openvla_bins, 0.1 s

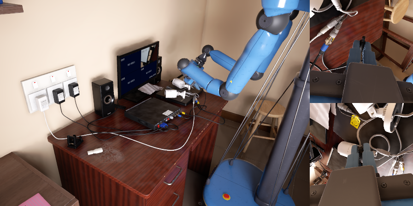R 216 -169 1537, -56 76 34, 82 46 34, 10. L 280 -104 1457, 51 52 68, 65 -75 9, 9. Base. Camera 708, 3 -88 -48

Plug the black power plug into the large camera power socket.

133 126 128 125 103 124 0 124 124 134 125 134 123 0 128 128 128
